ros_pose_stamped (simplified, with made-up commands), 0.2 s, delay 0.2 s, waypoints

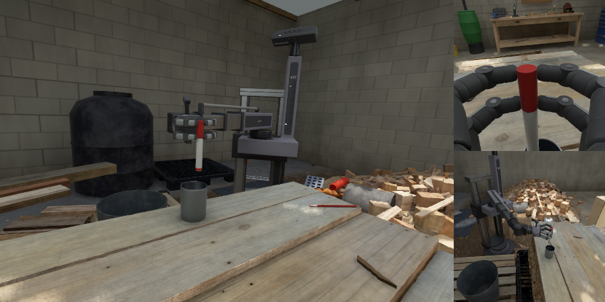R 926 -143 917, 81 59 -1, 59 -81 -3, 14, tips 18 -17 130, 18 13 130, -18 14 130, -18 -15 130. Camera 1498 17 974, -97 -15 -18, -16 99 5
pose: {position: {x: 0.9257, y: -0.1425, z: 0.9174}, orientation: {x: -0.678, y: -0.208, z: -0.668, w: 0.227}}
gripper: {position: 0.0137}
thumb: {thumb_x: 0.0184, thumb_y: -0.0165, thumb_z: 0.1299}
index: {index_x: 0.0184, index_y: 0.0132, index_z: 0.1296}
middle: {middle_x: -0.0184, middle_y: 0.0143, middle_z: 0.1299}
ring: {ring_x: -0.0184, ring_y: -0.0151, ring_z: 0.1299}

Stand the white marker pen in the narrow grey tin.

pose: {position: {x: 0.9257, y: -0.1425, z: 0.8991}, orientation: {x: -0.673, y: -0.207, z: -0.672, w: 0.228}}
gripper: {position: 0.0000}
thumb: {thumb_x: 0.0184, thumb_y: -0.0132, thumb_z: 0.1280}
index: {index_x: 0.0184, index_y: 0.0077, index_z: 0.1271}
middle: {middle_x: -0.0184, middle_y: 0.0074, middle_z: 0.1265}
ring: {ring_x: -0.0184, ring_y: -0.0078, ring_z: 0.1267}
